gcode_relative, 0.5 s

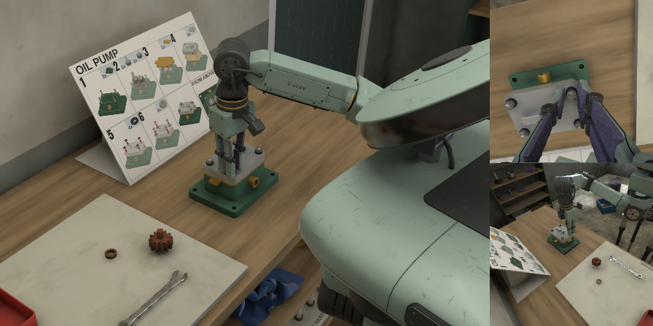R 644 -88 108, 0 0 -100, -2 100 0, 19. Base. Camera -154 598 848, 61 -55 -57, -67 -75 1

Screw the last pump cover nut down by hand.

G91 G1 X-0.2 Y-0.2 Z0.5 A0.0 B0.0 C2.0 S0.0
